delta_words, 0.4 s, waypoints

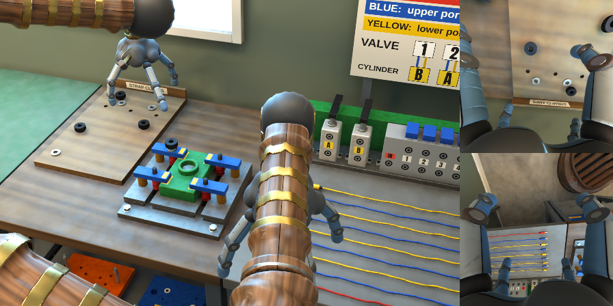R 71 729 659, 0 100 0, -34 0 94, 195, tips 0 -110 179, 109 0 179, 0 109 179, -109 0 179. L -284 843 1418, 0 100 0, -86 0 -52, 181, tips 0 99 179, 146 0 158, 0 -102 179, -146 0 157. Base. Camera 952, -2 61 79, 100 3 0

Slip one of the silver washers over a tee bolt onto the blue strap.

R right 0 L right 6 down 26 away 17 ccw 26 close 25t500491500m500519500r501500500 B500500500
